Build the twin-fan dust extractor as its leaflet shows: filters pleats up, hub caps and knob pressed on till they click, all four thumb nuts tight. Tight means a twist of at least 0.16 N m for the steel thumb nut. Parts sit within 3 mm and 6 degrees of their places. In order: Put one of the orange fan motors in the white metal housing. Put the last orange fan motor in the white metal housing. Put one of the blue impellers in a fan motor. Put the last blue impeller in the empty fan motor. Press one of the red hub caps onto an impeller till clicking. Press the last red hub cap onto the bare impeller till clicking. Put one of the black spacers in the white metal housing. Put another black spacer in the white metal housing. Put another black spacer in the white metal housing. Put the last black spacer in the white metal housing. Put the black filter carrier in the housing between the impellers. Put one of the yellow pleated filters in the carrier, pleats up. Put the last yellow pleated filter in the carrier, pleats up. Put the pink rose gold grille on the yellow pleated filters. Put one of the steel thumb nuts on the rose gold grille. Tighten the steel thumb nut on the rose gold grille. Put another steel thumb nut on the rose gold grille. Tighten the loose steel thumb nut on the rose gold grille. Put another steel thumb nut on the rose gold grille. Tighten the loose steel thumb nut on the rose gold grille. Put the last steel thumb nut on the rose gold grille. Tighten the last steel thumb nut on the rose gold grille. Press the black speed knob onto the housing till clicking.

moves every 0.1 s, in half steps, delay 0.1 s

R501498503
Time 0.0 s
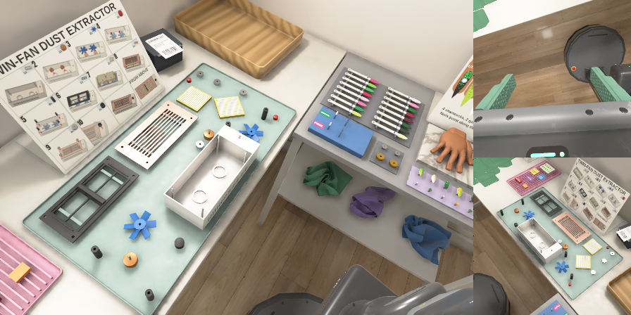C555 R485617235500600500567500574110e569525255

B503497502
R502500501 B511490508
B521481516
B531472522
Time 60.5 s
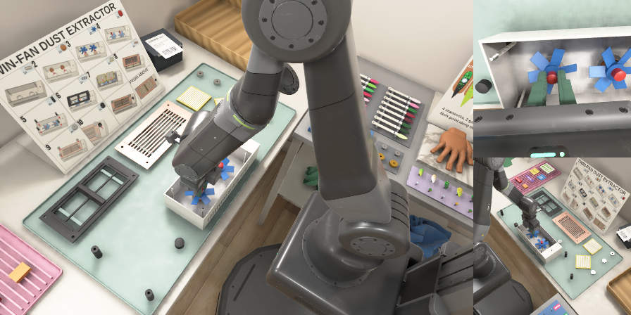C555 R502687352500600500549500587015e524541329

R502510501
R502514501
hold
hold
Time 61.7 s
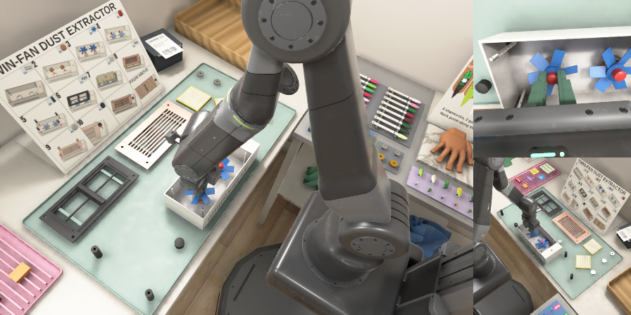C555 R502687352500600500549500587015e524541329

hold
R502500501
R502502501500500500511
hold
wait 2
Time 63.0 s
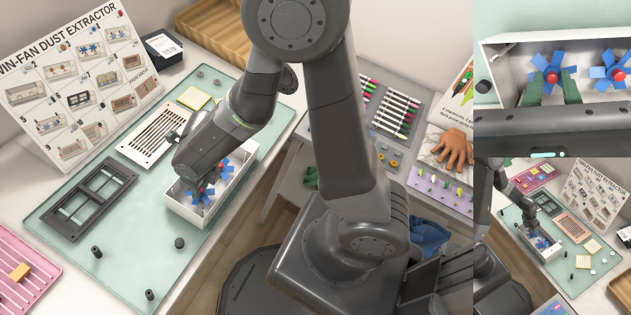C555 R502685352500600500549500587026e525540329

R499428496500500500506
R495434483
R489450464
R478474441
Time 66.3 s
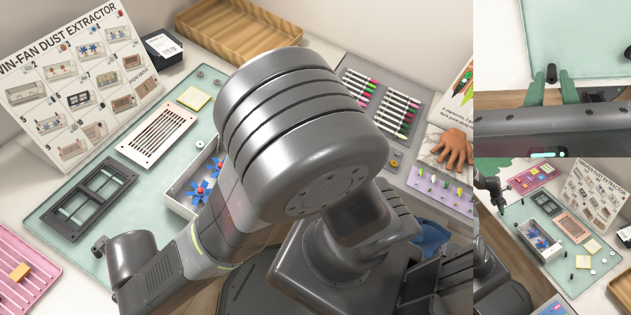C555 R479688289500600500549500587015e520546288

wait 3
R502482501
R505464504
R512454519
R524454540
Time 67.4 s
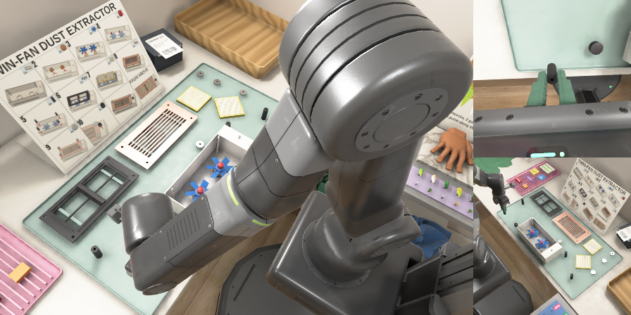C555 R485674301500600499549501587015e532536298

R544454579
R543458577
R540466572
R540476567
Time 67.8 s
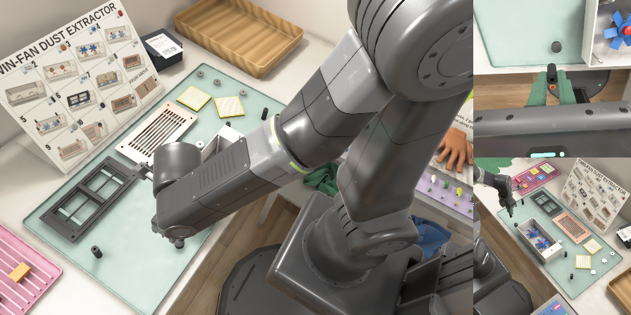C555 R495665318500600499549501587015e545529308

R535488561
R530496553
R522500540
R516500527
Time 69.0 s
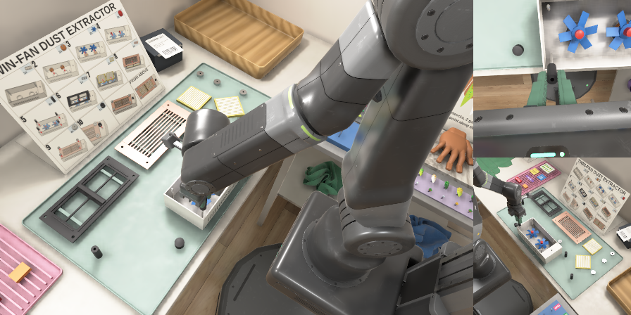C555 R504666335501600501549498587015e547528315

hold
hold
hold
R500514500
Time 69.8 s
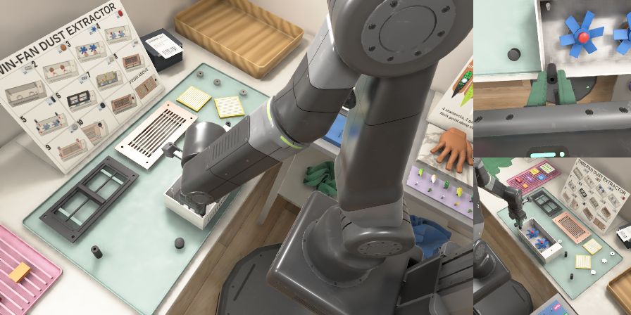C555 R504675335501600502549498587015e539532315

R502522501
R502510501
hold
hold
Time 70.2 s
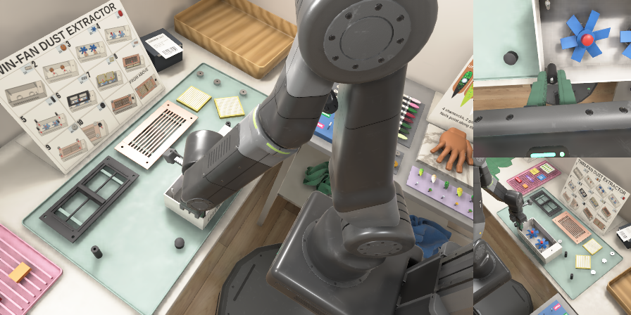C555 R504679335501600502549498587015e533535316

R500500500500500500510
R500500500500500500509
hold
hold
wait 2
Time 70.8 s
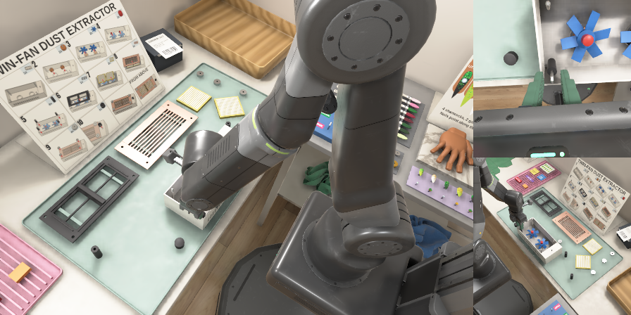C555 R504679335501600502549498587024e533535316

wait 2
R502480501
R500462500500500500508
R491452495
R476452489
R456468480
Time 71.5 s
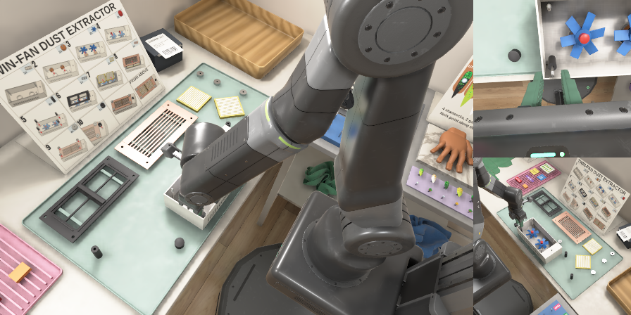C555 R503672334501600502549498587032e540531315

R437490473
R420510467
R413520465
R411522464497500501500
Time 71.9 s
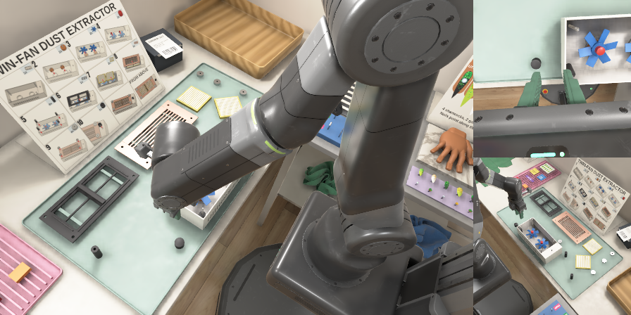C555 R490669329501600502549498587032e536533312

R411522464
R411522464
R411520464499500502500
R417520466
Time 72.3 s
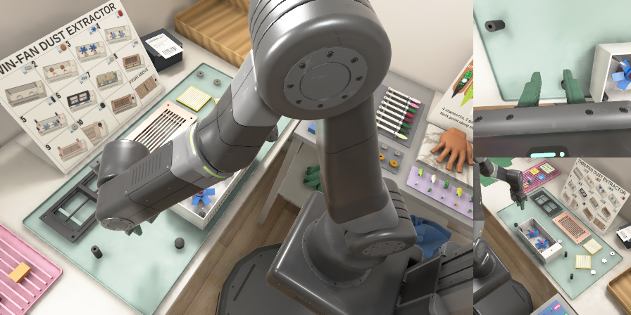C555 R470674321501600501549499587032e522541308

R422518468
R433516474
R444512478499500502500
R461508484
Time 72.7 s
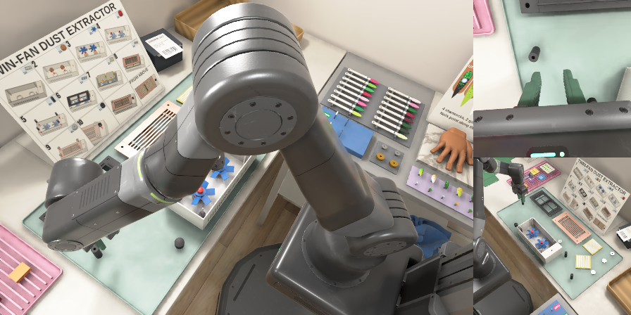C555 R452679314501600501549499587032e511550304

R474506489
R487502495499500502500
hold
R504498501
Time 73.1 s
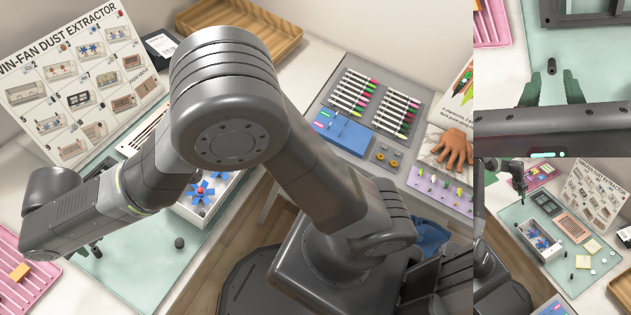C555 R446680312501600501549499587032e508553303

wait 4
R504498501
hold
hold
hold
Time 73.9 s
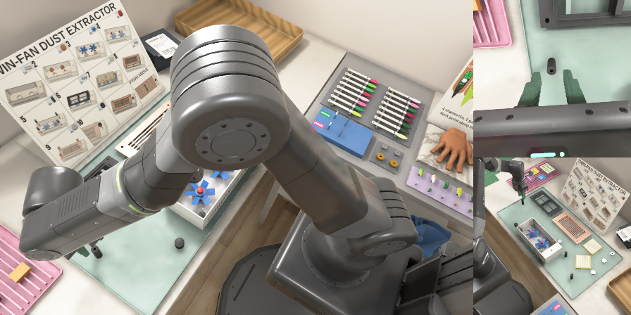C555 R446680312500600500549499587032e508553303

R502516501
R503532499
R503534499
R504524501499500502500
R504514501
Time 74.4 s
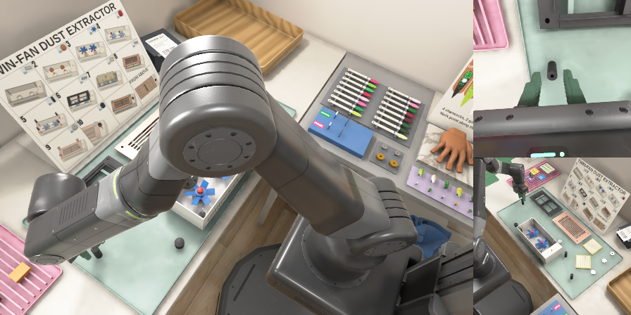C555 R446686311501600500549499587032e505556302

hold
hold
R502496501500500500468
hold
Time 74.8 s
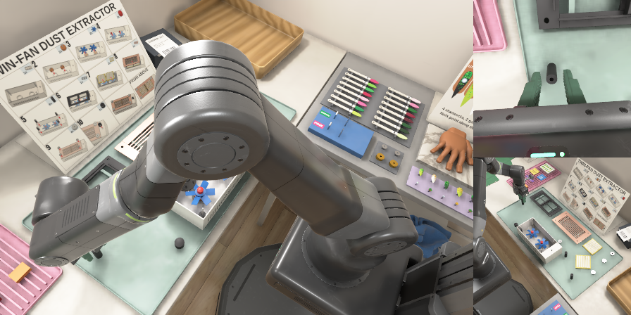C555 R446688312500600500549500587032e504557302

hold
hold
hold
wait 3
R502482501
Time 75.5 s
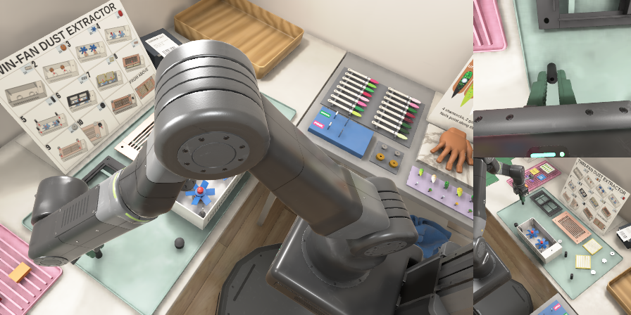C555 R446688312500600500549500587015e504557302

R505464504
R520454516
R536452530
R552452546
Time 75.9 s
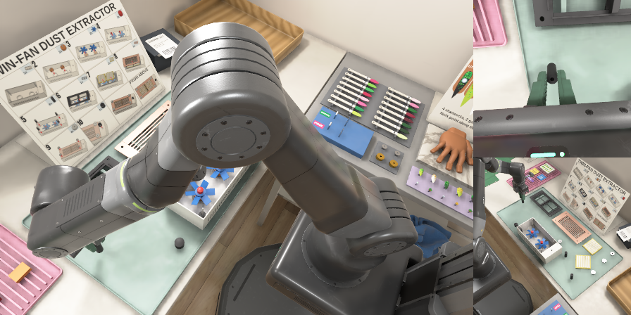C555 R448680314500600500549500587015e508553304

R563454554
R568456560
R568454560
R568454558
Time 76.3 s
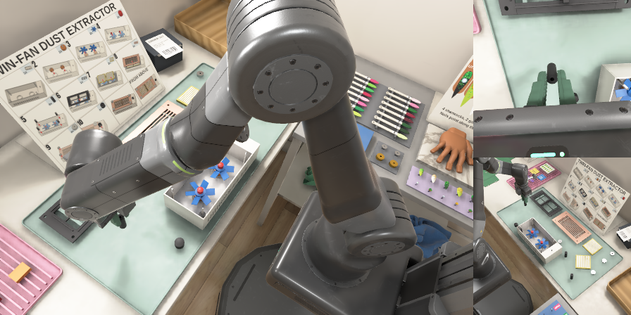C555 R462671326500600500549500587015e519543310

R567456558
R563466556
R560476553
R553486547
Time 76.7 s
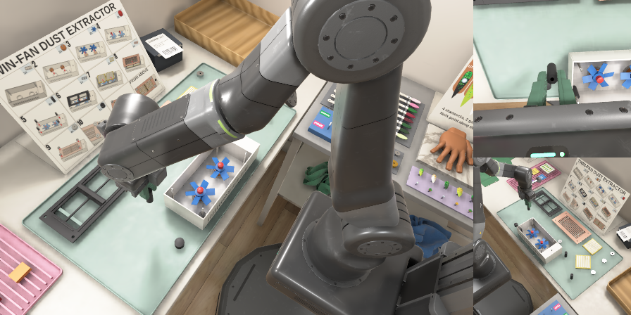C555 R476662338500600500549500587015e532535316

R547494540
R536500530
R524500521
R513500511
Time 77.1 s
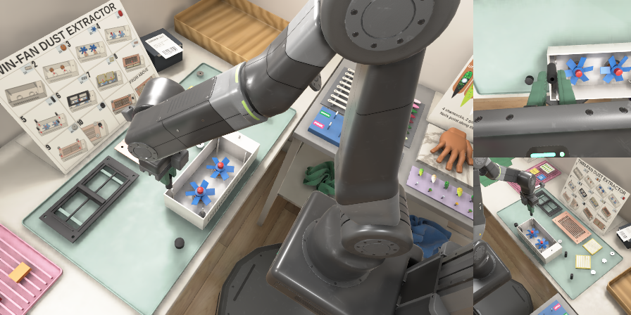C555 R484661346500600500549500587015e538532320

hold
hold
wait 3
R501498498
hold
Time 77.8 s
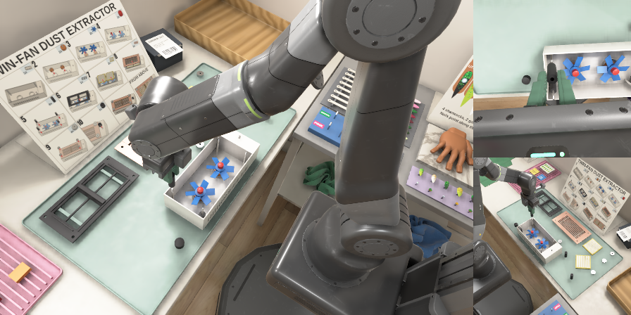C555 R485661347500600500549500587015e539532320

hold
hold
R502514501503500499500
R502528501
R502530501503500499500
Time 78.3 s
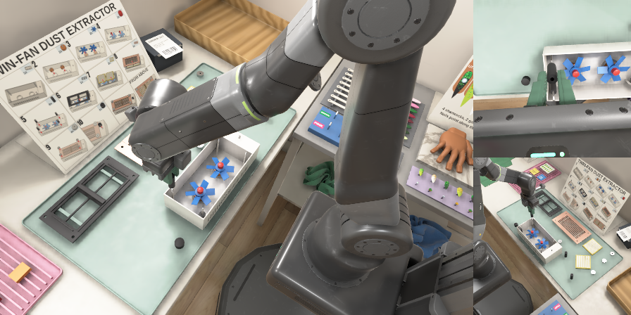C555 R485664347501600501549499587015e538532320

R502522501
R503512499
hold
hold
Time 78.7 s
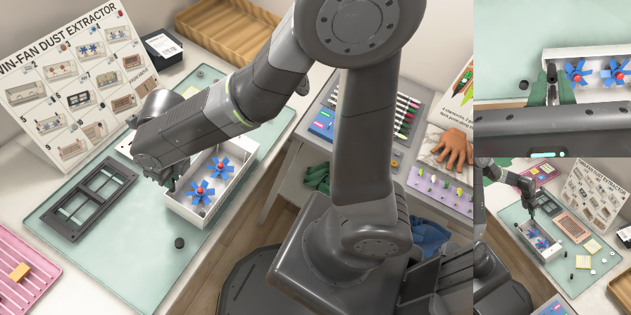C555 R485668347501600502549498587015e534534321

R502514501
R502530501
R502540501
R502542501
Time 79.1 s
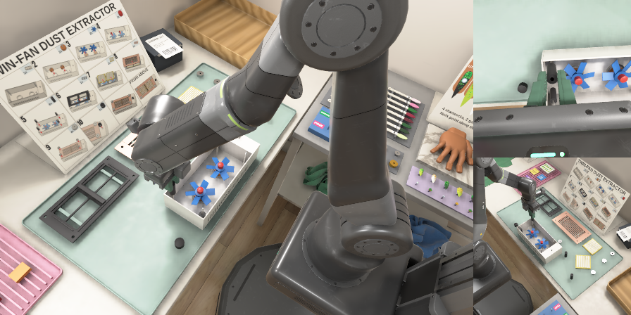C555 R485672347501600502549498587015e531536321

R500534500
R500522500
R502510501
hold
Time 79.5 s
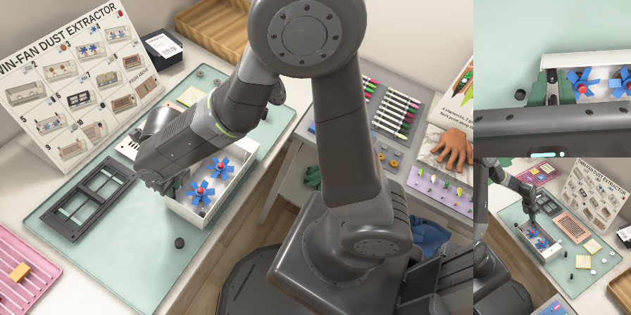C555 R485679347501600502550498587015e525540322

R502500501
hold
R502500501500500500510
R502498501500500500509
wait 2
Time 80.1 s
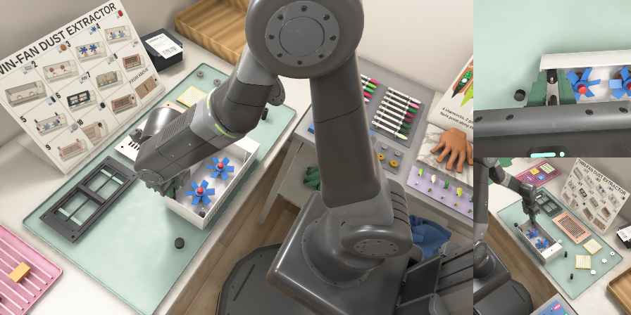C555 R485679347501600502549498587015e524540322

hold
hold
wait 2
R503478499
R504458501500500500508
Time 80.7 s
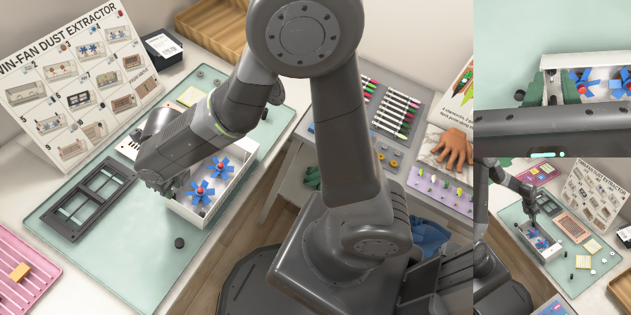C555 R485679347501600502550498587024e524540322

R510448514500502500500
R518452532500508500500
R532468558499514502500
R544488579499518502500
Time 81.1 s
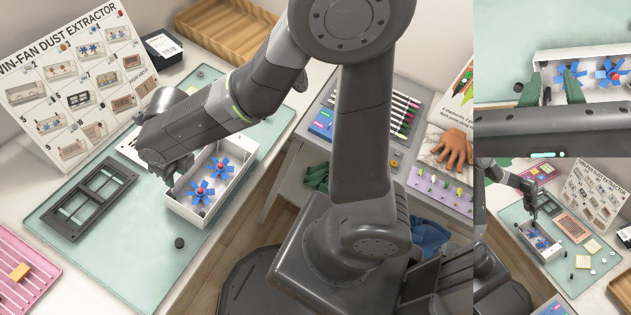C555 R488668352501600502553498585032e533535323

R548500591500522500500
R551504595500526500500
R553506595500528500500
R553506595500530500500
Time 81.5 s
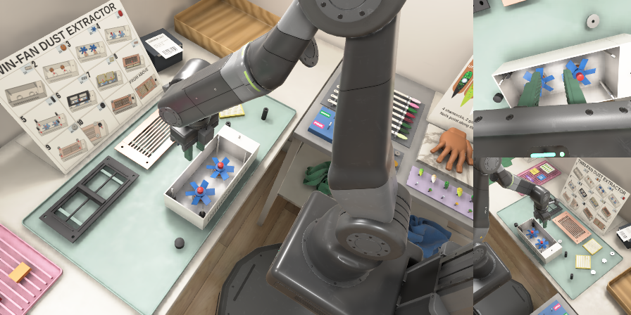C555 R499668371500600501567499574032e537534333

R551506597500532500500
R551506595500532500500
R552504593502530501500
R549504590502528501500
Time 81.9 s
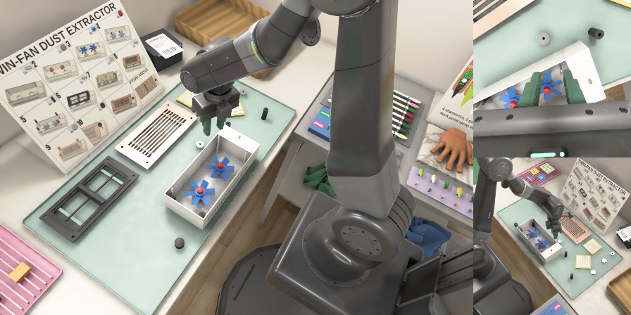C555 R510670392500600500583500557032e540537345

R543506577501524498500
R535508563501520498500
R526506545502514501500
R517504529502510501500
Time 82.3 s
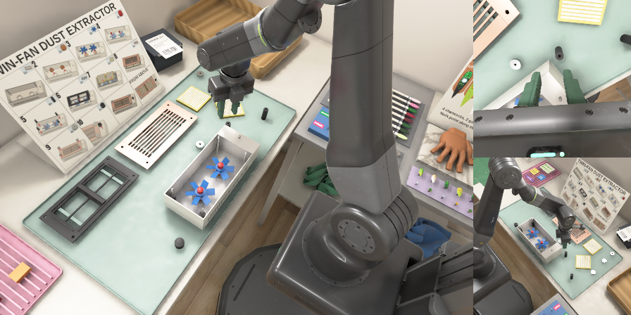C555 R518671408500600500591500542032e543540356

R508500513
R503500503
hold
hold
hold
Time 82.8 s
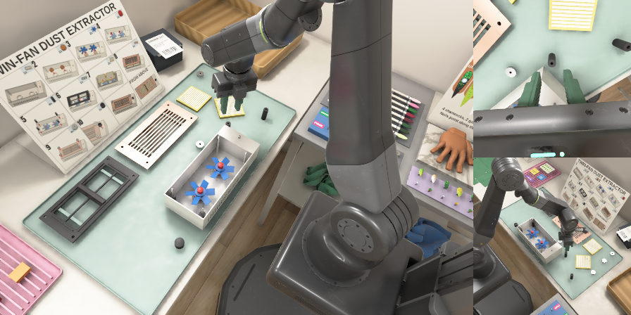C555 R520672411500600500592500539032e544541358

hold
hold
R501498496
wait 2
R501498498
hold
R501508498
R501526498
R501536498
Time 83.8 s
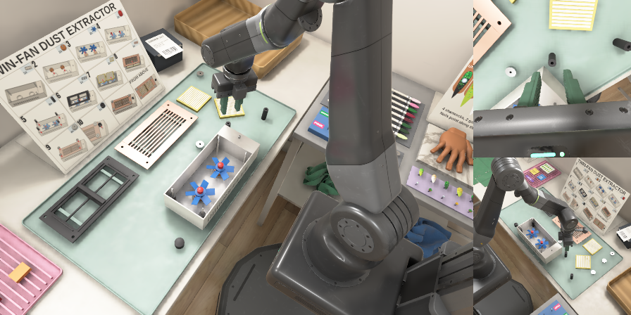C555 R520672411500600500592500539032e543541359

R501536498
R501526498
R501510498
hold
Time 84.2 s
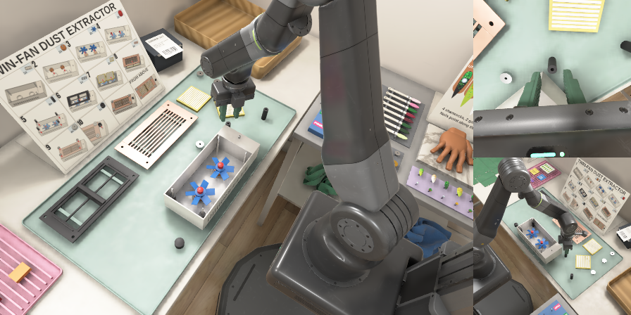C555 R520680411500600500592500539032e540545363

hold
hold
R501516498
R503534499
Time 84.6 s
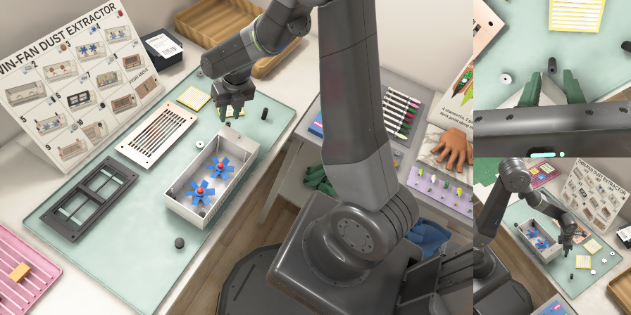C555 R520680411500600500592500539032e540545363

R503536499
R501526498
R501512496
hold
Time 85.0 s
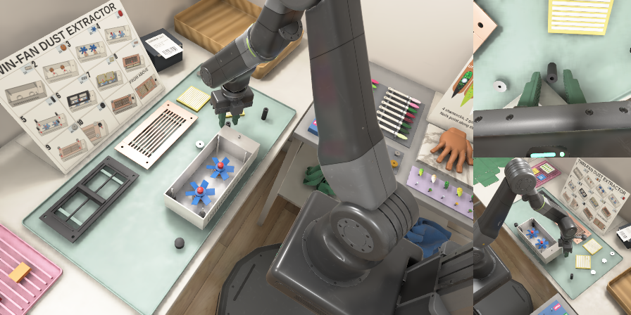C555 R520688411500600500592500539032e537549366

hold
R500498500500500500468
hold
hold
hold
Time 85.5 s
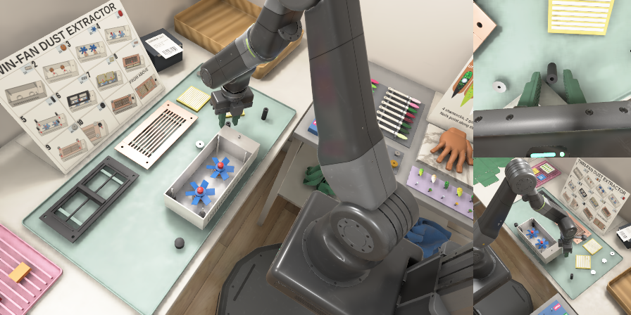C555 R520688411500600500592500539032e536549367

hold
hold
hold
hold
R501482498
